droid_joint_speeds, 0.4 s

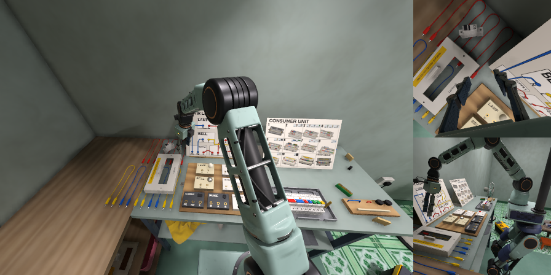R joints -23 43 6 82 1 45 -32, 586 301 126, 14 16 -98, 84 -54 3, 62. Torso joints 351. Base. Camera 5 139 696, 76 4 -65, 5 -100 0

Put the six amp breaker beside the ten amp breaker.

[-0.28, 0.63, -0.06, -1.17, -0.01, 0.45, 0.39, 0.53, 0.000, 0.000, 0.000, 0.000]
